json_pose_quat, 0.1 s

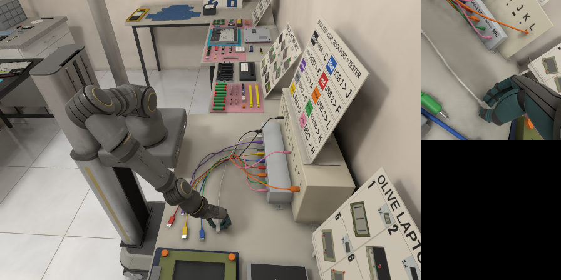R 339 -285 12, 1 -5 -100, 100 7 0, 13, tips 12 26 104, 20 52 105, 6 52 105. Base. Camera 390 -709 776, -10 74 -67, 100 8 -5
{"arm": {"position": [0.339, -0.285, 0.012], "rotation": [0.020, 0.681, 0.732, -0.016], "gripper": 0.013, "thumb": [0.012, 0.026, 0.104], "index": [0.020, 0.052, 0.105], "middle": [0.006, 0.052, 0.105]}, "base": [0.000, 0.000, 0.000]}

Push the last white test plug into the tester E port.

{"arm": {"position": [0.339, -0.284, 0.011], "rotation": [0.020, 0.681, 0.732, -0.017], "gripper": 0.006, "thumb": [0.012, 0.029, 0.104], "index": [0.020, 0.048, 0.105], "middle": [0.006, 0.048, 0.105]}}
